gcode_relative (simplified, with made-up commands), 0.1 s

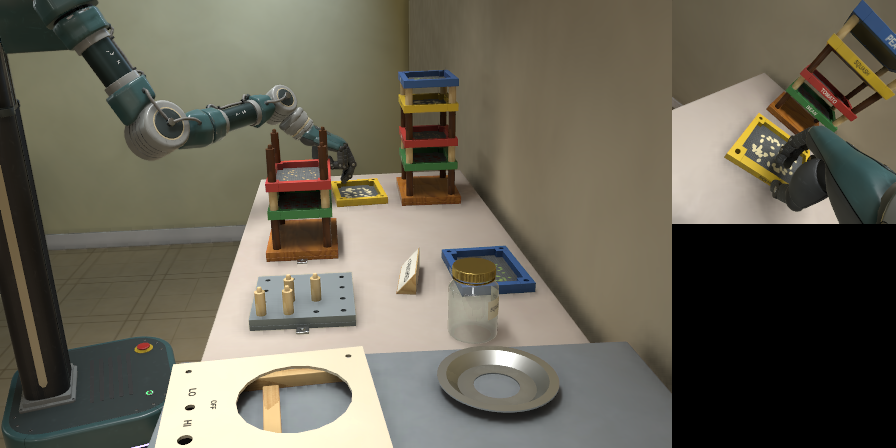R 618 -83 47, 11 -3 -99, 96 -24 11, 23, tips 15 28 124, 23 66 126, 6 66 126, -10 40 66, -21 39 60. Base. Camera 144 -1535 469, 29 90 -33, 95 -32 -4

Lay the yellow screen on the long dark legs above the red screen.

G91 G1 X0.1 Y0.0 Z-3.8 A0.1 B-0.3 C0.0 S23.4
